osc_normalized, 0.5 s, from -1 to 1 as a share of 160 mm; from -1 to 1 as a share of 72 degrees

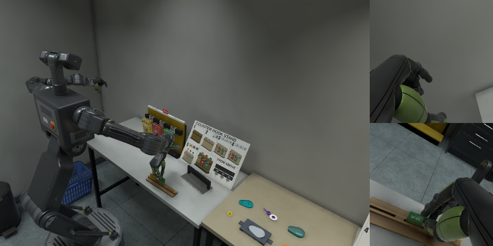R 313 -430 840, -1 -21 -98, -100 5 0, 0, tips 15 39 124, 24 52 126, 6 53 125, -10 41 57, -22 41 52. L 474 327 1123, 50 7 -86, -86 -12 -50, 38, tips 15 -10 124, 15 -83 126, 6 -44 74, -10 -41 66, -21 -39 59. Base. Camera -525 -1249 1829, 69 55 -47, 64 -77 5

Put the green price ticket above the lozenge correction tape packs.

[0.158, 0.049, 0.237, -0.072, -0.023, -0.357, 1.00, 0.000, 0.000, 0.000, 0.000, 0.000, 0.000, 0.000, 0.000, 0.000, 0.001, 0.007, -0.006, -0.002, 0.005, -0.011, 0.000, 0.000, 0.000, 0.000, 0.000, 0.000, 0.21, 0.000, 0.000, 0.000, 0.000, 0.000, 0.000, 0.000, 0.000, 0.000, 0.000, 0.000, 0.000, 0.000, 0.000, 0.000, 0.000, 0.000, 0.000]
